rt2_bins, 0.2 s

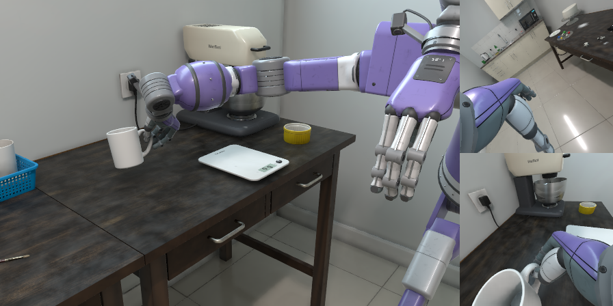R 307 -769 99, 17 -59 -79, -99 -7 -16, 0, tips 15 40 122, 18 50 124, 4 55 124, -12 50 122. L 483 -47 279, 0 0 -100, -100 0 0, 96, tips 15 12 123, 21 -106 124, 4 -106 125, -13 -107 122. Camera 971 103 489, -70 -61 -37, -66 75 -1

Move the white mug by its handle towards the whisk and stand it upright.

0 128 128 131 128 128 128 255 128 128 128 128 128 128 128 128 128 128 128 128 128 128 128 128 128 128 0 128 128 128 128 128 128 128 128 128 128 128 128
